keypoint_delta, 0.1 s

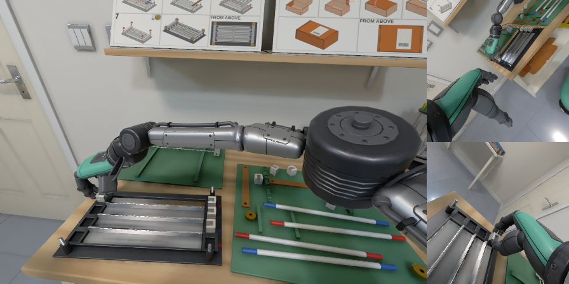R -270 340 325, -17 97 15, -98 -18 2, 14, tips 15 33 124, 23 62 125, 6 62 125, -10 42 56, -22 41 51. L -403 186 47, -1 100 0, -42 -1 -91, 96, tips 15 12 123, 21 -106 124, 4 -106 125, -13 -107 122, -28 -104 102. Base. Head -6 14. Camera 1196, 1 49 87, 100 -3 0

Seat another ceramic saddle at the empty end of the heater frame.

R496500505496499490523506490t501507498i500496499m500497499r500500500l500500500 L500500500 B500500500
